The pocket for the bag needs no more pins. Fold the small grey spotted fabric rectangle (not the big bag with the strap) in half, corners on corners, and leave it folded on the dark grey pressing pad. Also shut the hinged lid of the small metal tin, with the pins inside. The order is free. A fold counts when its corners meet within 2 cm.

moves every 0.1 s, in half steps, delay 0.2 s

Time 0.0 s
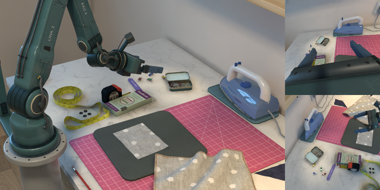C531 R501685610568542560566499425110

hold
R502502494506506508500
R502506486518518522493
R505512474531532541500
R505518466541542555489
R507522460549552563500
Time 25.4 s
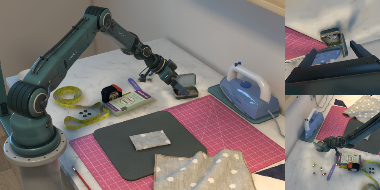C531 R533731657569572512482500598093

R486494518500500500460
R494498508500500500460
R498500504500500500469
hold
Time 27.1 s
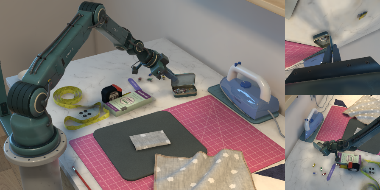C531 R528729665566570527485477596006

R496504518542504507500
R498506518540504505500
R496506518540504505500
R496506518536504505500
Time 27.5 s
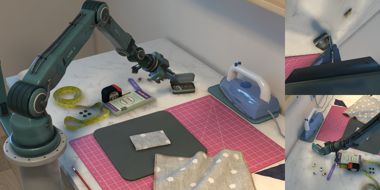C531 R527730668565562544489450586006

R496506514532504503500
R498506512524504503500
R498504508516502502518
R500502504508500500500
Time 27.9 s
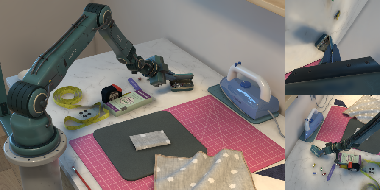C531 R526731671565553555493432573006

R500500500504500500500
hold
hold
hold
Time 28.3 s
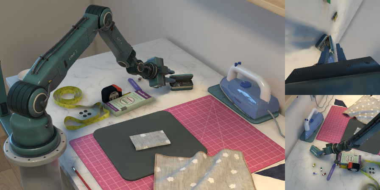C531 R526731672565551557493429571024

hold
hold
hold
R488492490
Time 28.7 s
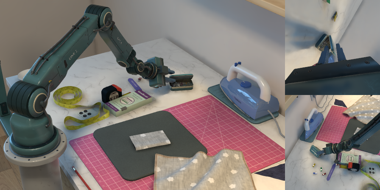C531 R526731672565551557493429571024

R478482482
R471478475
R474478481498500500500
R482474500490500500500
R494468522480500498500
